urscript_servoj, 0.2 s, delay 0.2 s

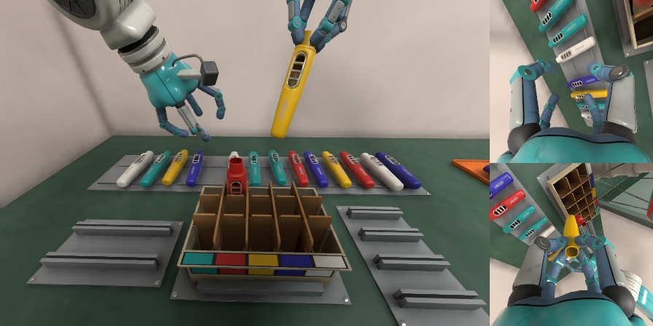R joints 93 40 -71 73 122 -94 -51, 474 -93 311, -33 28 -90, -21 91 36, 16, tips 0 -14 123, 15 0 123, 0 15 123, -14 0 123. L joints 102 47 -109 111 -115 37 -63, 496 86 177, 41 -31 -86, -89 -33 -31, 64, tips 0 38 123, 38 0 123, 0 -39 123, -39 0 123. Torso joints 446. Base. Head 0 34. Camera 166 -1 304, 83 0 -56, 0 -100 0
servoj([1.6159, 0.6948, -1.2356, 1.2669, 2.1272, -1.6425, -0.8969]) # right
rq_move(222) # right
set_thumb([0.000, -0.014, 0.123]) # right
set_index([0.015, 0.000, 0.123]) # right
set_middle([0.000, 0.015, 0.123]) # right
set_ring([-0.014, 0.000, 0.123]) # right
servoj([1.7887, 0.8182, -1.9085, 1.9333, -2.0091, 0.6493, -1.1003]) # left
rq_move(126) # left
set_thumb([0.000, 0.038, 0.123]) # left
set_index([0.038, 0.000, 0.123]) # left
set_middle([0.000, -0.039, 0.123]) # left
set_ring([-0.039, 0.000, 0.123]) # left
set_torso([0.446])
set_base([0.000, 0.000, 0.0000])
set_head([0.0012, 0.5896])

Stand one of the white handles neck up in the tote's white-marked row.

servoj([1.7732, 0.6280, -1.2485, 1.6205, 1.9299, -1.6203, -0.8518]) # right
rq_move(252) # right
set_thumb([0.000, -0.002, 0.117]) # right
set_index([-0.002, 0.000, 0.113]) # right
set_middle([0.000, -0.003, 0.114]) # right
set_ring([0.001, 0.000, 0.114]) # right
servoj([1.7073, 0.5724, -1.9012, 1.4914, -1.4853, 0.8449, -1.2740]) # left
set_thumb([0.000, 0.039, 0.123]) # left
